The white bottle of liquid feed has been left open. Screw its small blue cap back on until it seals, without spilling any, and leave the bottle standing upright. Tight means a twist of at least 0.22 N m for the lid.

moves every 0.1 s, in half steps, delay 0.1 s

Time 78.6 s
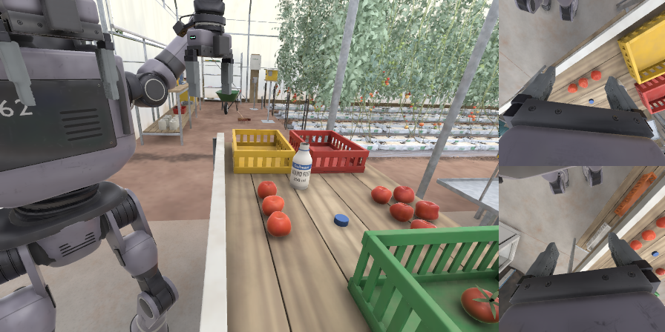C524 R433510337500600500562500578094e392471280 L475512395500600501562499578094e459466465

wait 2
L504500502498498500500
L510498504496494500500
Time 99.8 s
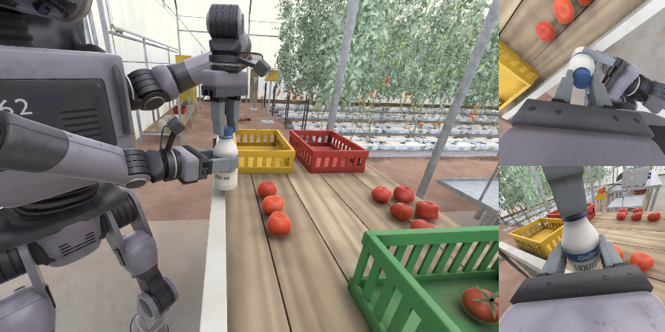C524 R488548380579511561561500421059e415504293 L485531380500600500434500425032e487487451

L500500500500524500500e498496500
L500500500500548500500
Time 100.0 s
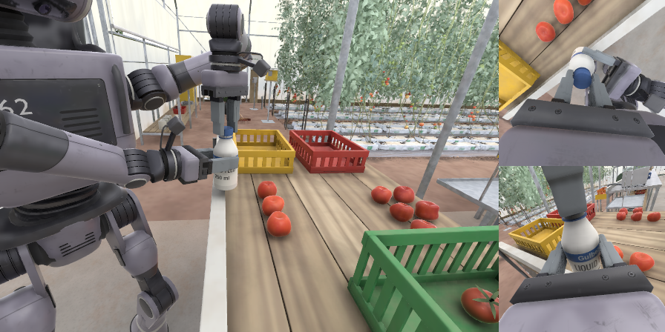C524 R488548380579511561561500421059e415504293 L485531380500600500432500427032e487487450

L498500498500578500500
L500500498500602500500
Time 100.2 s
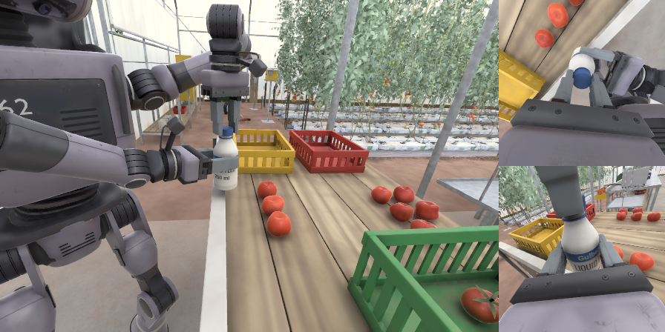C524 R488548380579511561561500421059e415504293 L485531380500600500419500442032e487487451

L500502500500612500500e504508498
L500502500500614500500
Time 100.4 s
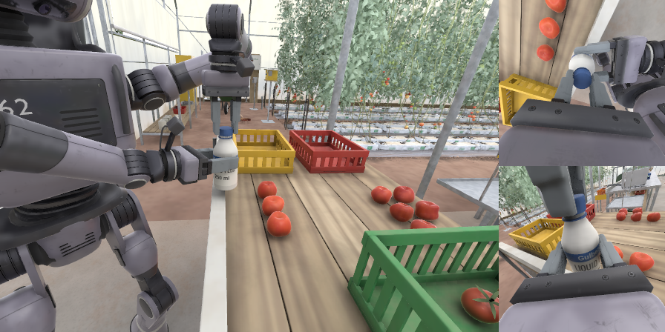C524 R488548379579511561561500421059e415504293 L485531379500600500403500477032e487488450

L498500500500614500500
R500498500500500500500 L498500498500618500500
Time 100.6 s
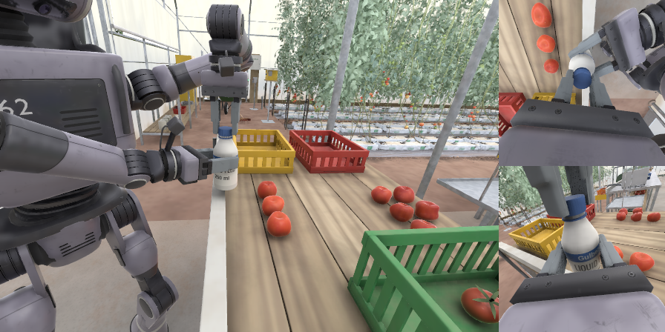C524 R488548380579510561561500421059e415504293 L485531380500600500402500518032e488488450

L498502500500616500500e504508500
L498502500500612500500
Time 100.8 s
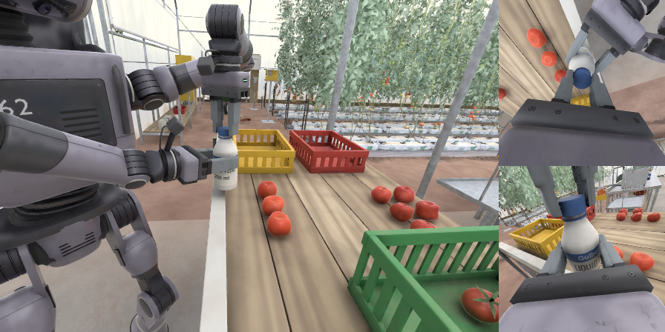C524 R488548379579510561561500421059e415504292 L485531379500600501417500555032e489490449

L498502500500600500500
R502500500 L500502500500580500500
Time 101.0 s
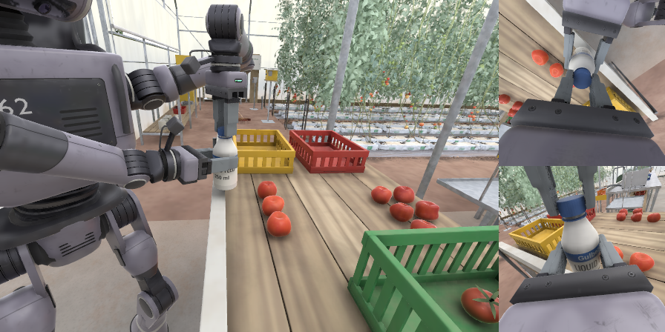C524 R487548380579510561561499421059e415504293 L485531380500600500444500583032e489491450

L500502500500560500500
L498500500500544500500
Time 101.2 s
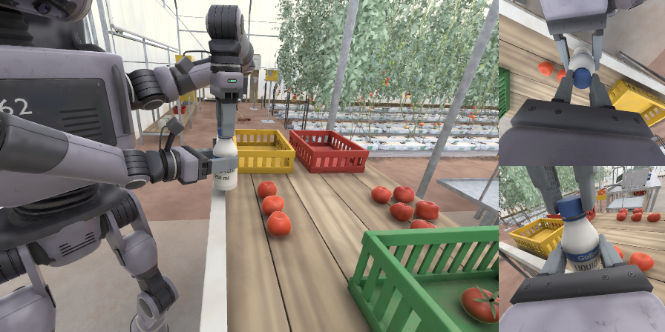C524 R488548380579510561561499421059e415504293 L485531380500600500468500595032e489492449

L498500498500536500500e498496502
L498500500500534500500
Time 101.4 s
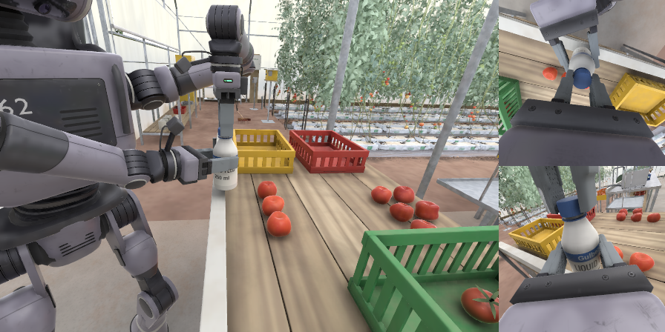C524 R488548380579510561561499421059e415504293 L485531380500600500482500598032e490492449

L498500500500534500500
L498500500500534500500
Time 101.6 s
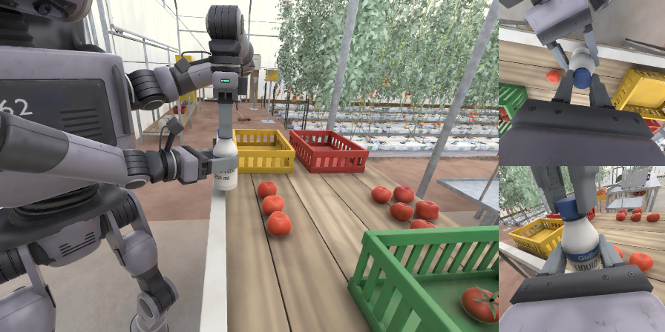C524 R488548380579510561561499421059e415504293 L485531379500600500493500600032e489492449

L498500500500526500500
L498500500500518500500
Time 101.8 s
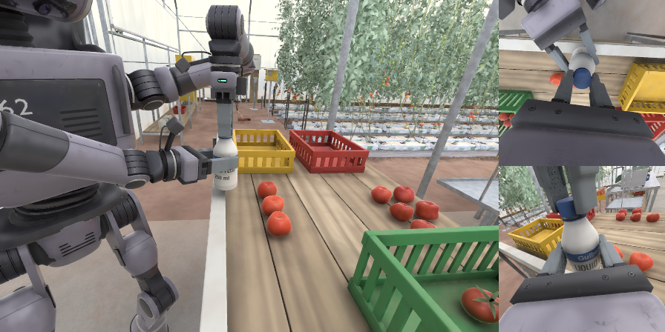C524 R488548380579510560561499420059e415504293 L485531379500600500504500600032e489492449

L498500500500514500500
R500500500500500500500 L500500500500496500500
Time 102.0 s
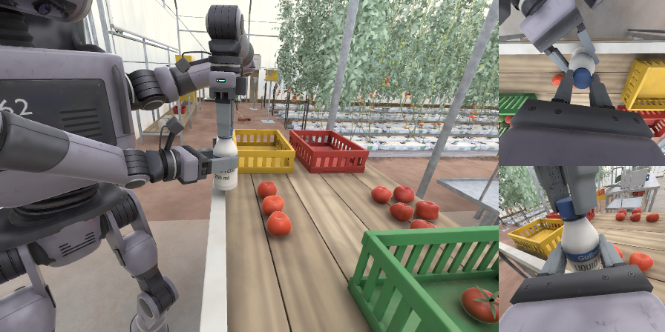C524 R488548380579510560561499420059e415504293 L485531379500600500509500600032e490492449

hold
hold
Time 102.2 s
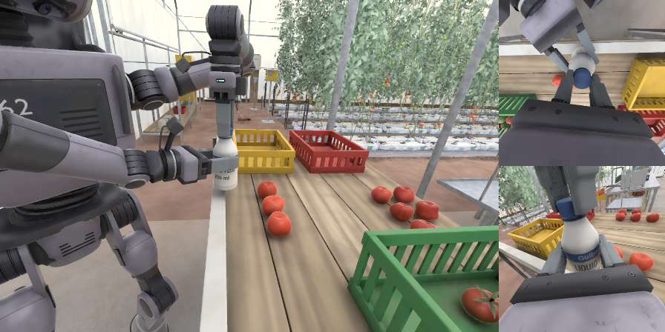C524 R488548380579510561561499421059e415504293 L485531380500600500508500600032e490493449

hold
hold
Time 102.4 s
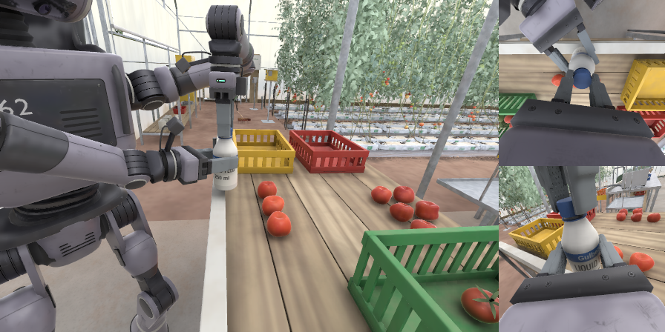C524 R488548380579510561561499421059e415504293 L485531380500600500507500600032e490493449

R500500500500502500519
hold
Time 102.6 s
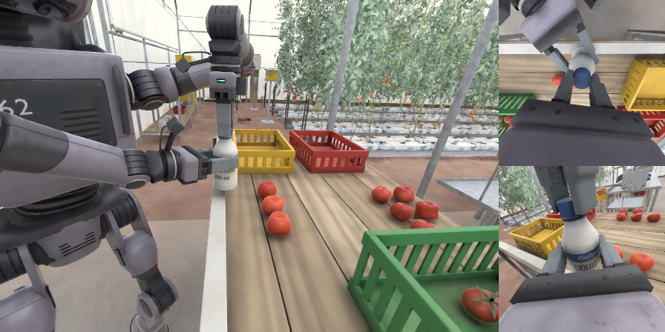C524 R488548380579510561561499421059e415504293 L485531380500600500507500600032e490493449

hold
hold
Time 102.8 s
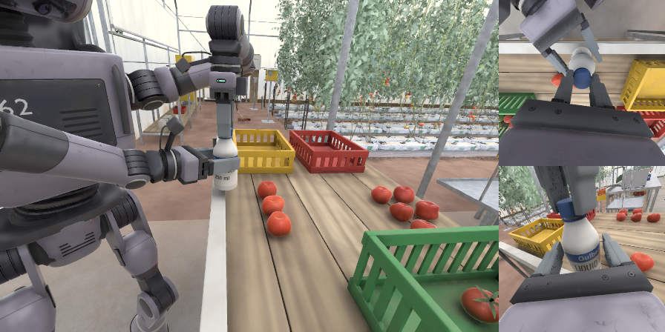C524 R488548380579510561561499421078e415504293 L485531379500600500506500600032e490493449

R500500500500502500516 L506498506
L519498515
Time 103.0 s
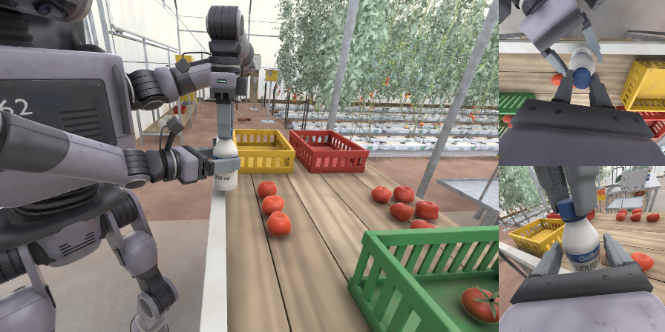C524 R488548380579510560561499421092e415504293 L485531380500600500506500600032e490493449

R500500500500500500500 L537498529
L555498540
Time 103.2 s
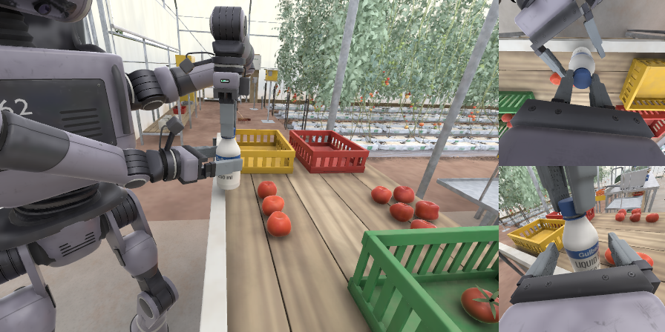C524 R488547380579510560560499420094e415504293 L488531382500600500506500600032e489493450

L572498552
L586498559
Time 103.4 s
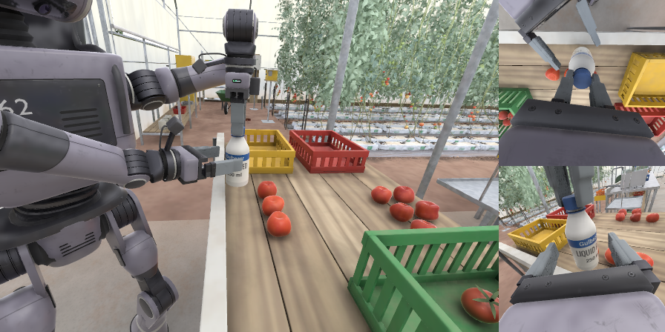C524 R488548380579510560561499420094e415504293 L494531386500600500506500600032e488496454

L596500563
L598500563e489514522
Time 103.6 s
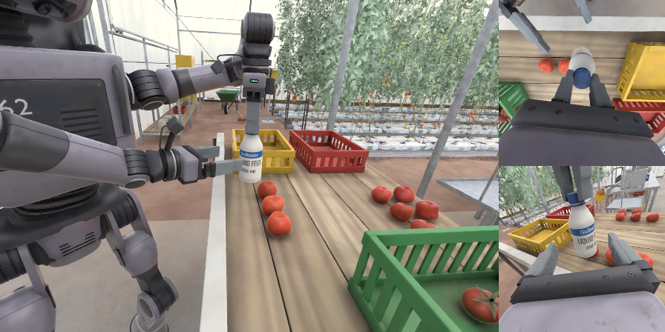C524 R488548380579510560560499420094e415504293 L504531393500600500506500600032e487499457

L598500561e491506516
L600500561
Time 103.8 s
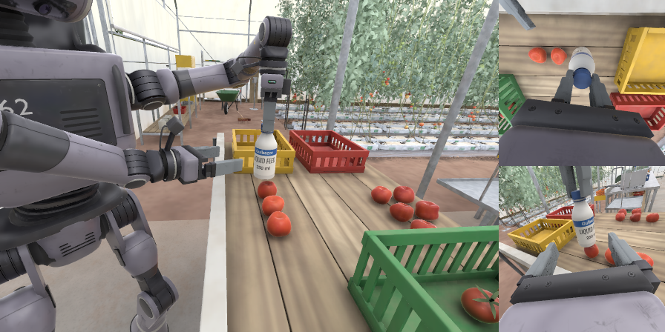C524 R488548380579510560560499420094e415504293 L514532399499600500506500600032e486501460

L600506559
L598516559502500498500
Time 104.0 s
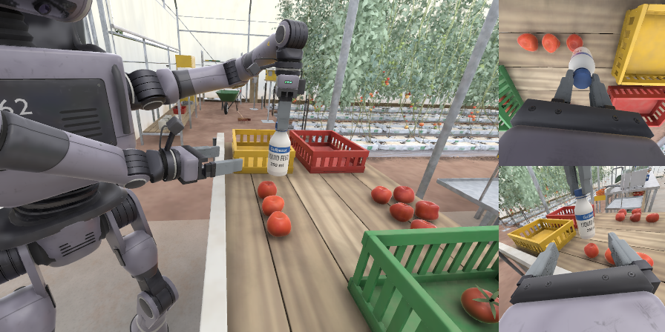C524 R488548380579510560560499420094e415504293 L524532405499600499506501600032e485501461

L586530551
L567546540
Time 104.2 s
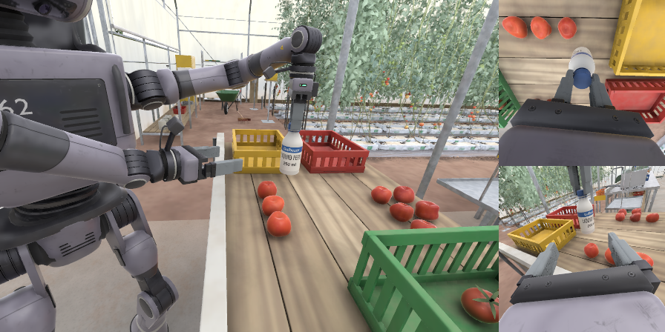C524 R488548380579510560560499420094e415504293 L534534411499600500506500600032e486502460

L543552523
L524552511
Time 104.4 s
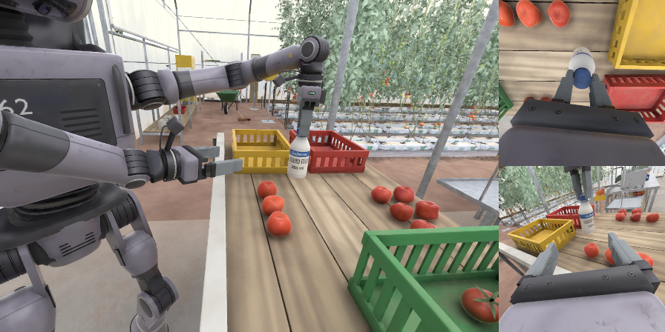C524 R488548380579510560560499420094e415504293 L540540415499600500506500600032e486503459

L510542504
L502534502
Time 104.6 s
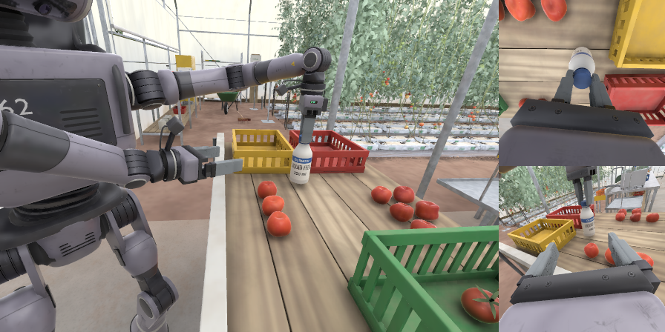C524 R488548380579510560560499420094e415504293 L542545416500600500506500600032e487504459

L500522500
L500512498
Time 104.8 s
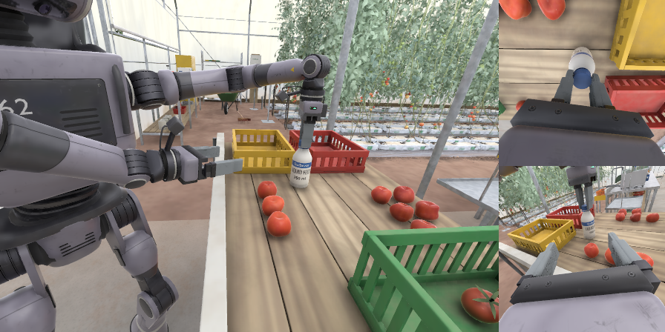C524 R488548380579510560560499420094e415504293 L542548416500600500506500600032e486505460

L498506498
hold
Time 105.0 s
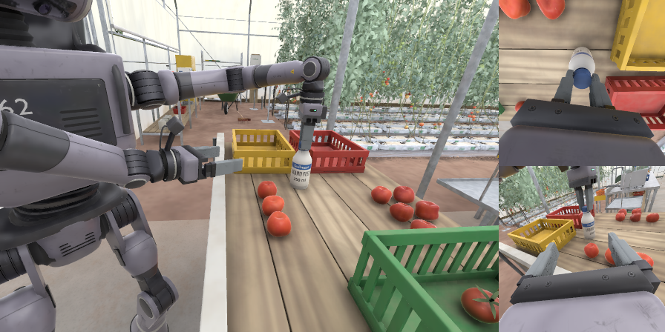C524 R488548380579510560561499420094e415504293 L542549416500600500506500600032e486506460

hold
hold
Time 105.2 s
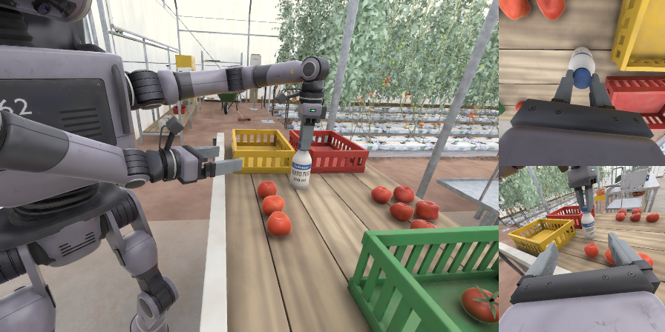C524 R488548380579510560560499420094e415504293 L542549416500600500506500600032e486506460

hold
hold
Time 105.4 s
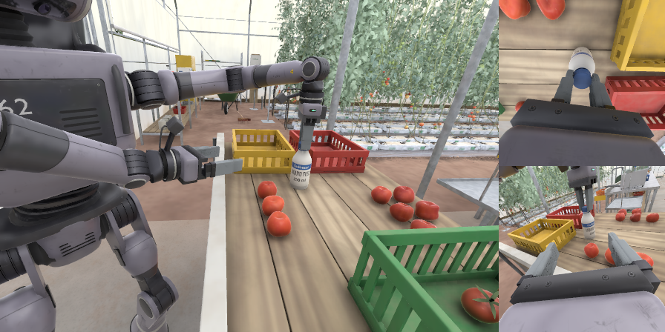C524 R488548380579510560560499420094e415504293 L542549416500600500506500600032e486506460

L500504500500500500513
hold
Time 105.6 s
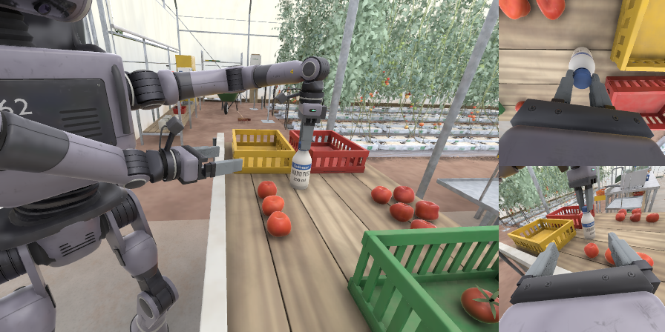C524 R488548380579510560560499420094e415504293 L542549416500600500506500600032e486506460

hold
hold
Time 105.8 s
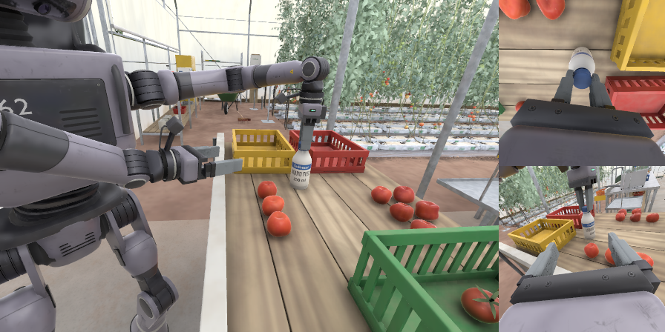C524 R488548380579510560560499420094e415504293 L542549416501600500506500600032e486506460

hold
hold
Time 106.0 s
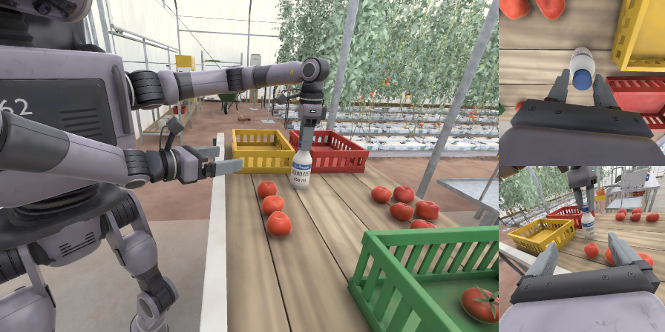C524 R488548380579510560560499420094e415504293 L542550416500600500506500600045e486506460

L496486500500500500517
L492466500
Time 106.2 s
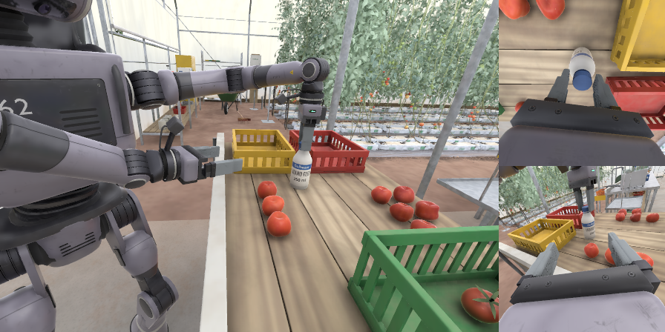C524 R488548380579510560560499420094e415504293 L542550416500600500506500600059e486506460

L476446503
L454432506
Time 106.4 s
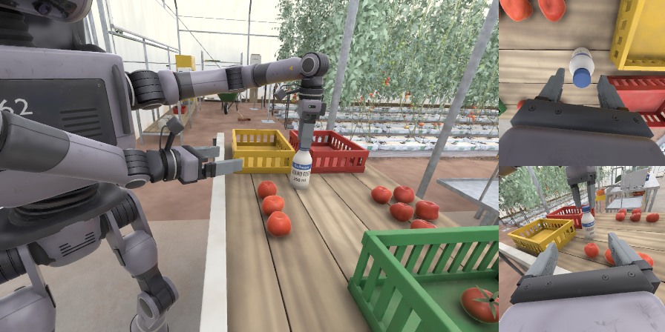C524 R488548380579510560561499420094e415504293 L541545416500600500506500600062e486505460

L436440508
L428462510
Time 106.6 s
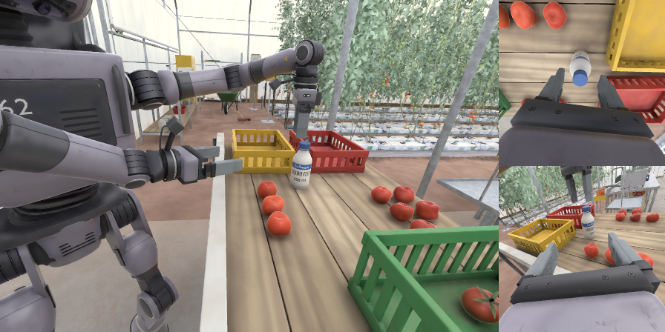C524 R488548380579510560561499420094e415504293 L535538417501600500506500600062e485505462

L436484508
L450492508
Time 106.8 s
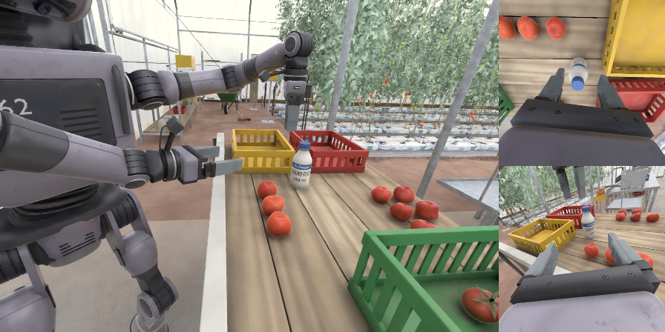C524 R488548380579510560561499420094e415504293 L528535418501600500506500600062e482506466

L468494503
L484498503
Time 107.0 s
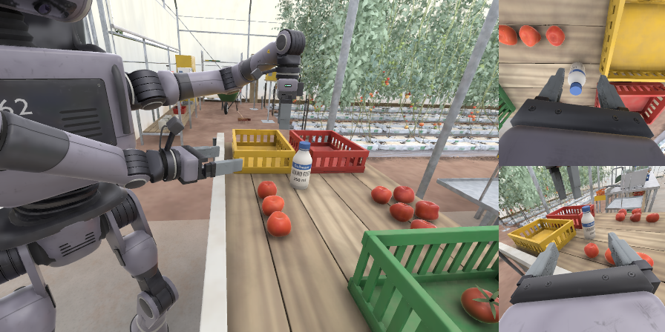C524 R488548380579510560561499420094e415504293 L523534419501600500506500600062e480507468

hold
L500500500
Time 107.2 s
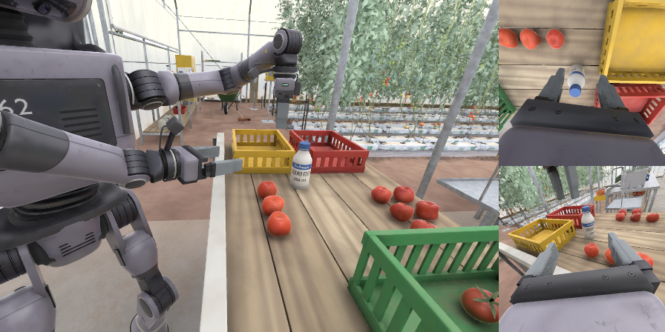C524 R488548380579510560560499420094e415504293 L522534419501600500506500600062e480507469

hold
hold
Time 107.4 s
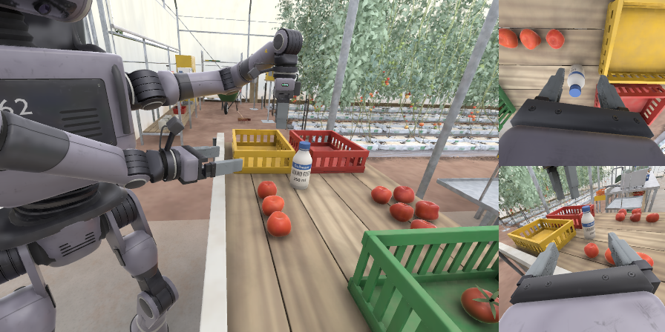C524 R488548380579510560560499420094e415504293 L522534419501600500506500600062e480508469

hold
hold
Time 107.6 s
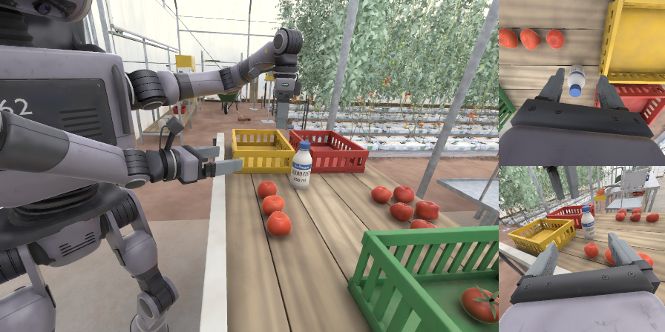C524 R488548380579510560560499420094e415504293 L522534419500600500506500600062e480507469

hold
hold
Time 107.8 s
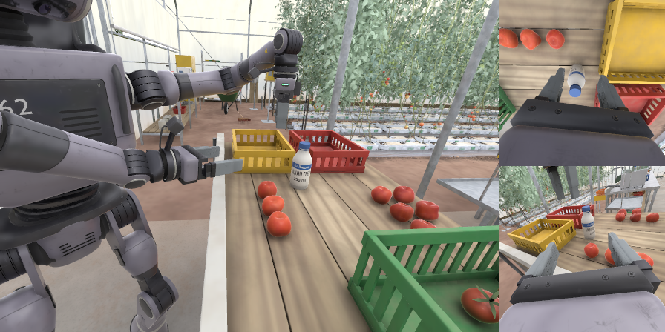C524 R488548380579510560560499420094e415504293 L522534419500600500506500600062e480507469

hold
hold
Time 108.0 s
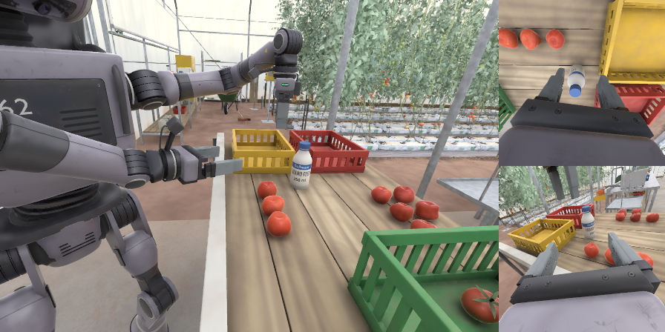C524 R488548380579510560560499420094e415504293 L522534419500600500506500600062e480507469

done
